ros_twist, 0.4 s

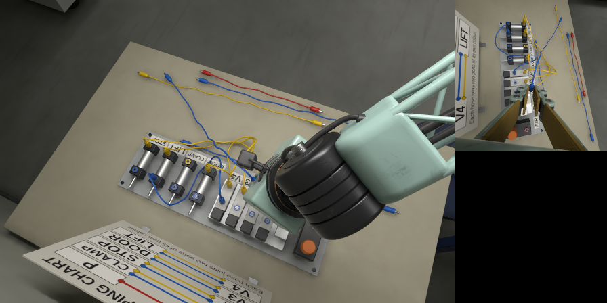R 704 640 201, 28 -18 -94, -21 -97 12, 12. Camera 647 814 839, 22 -31 -92, -90 -42 -8

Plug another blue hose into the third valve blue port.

twist: {linear: {x: 0.041, y: 0.093, z: -0.074}, angular: {x: 0.03, y: -0.68, z: -0.02}}
gripper: {position: 0.000}
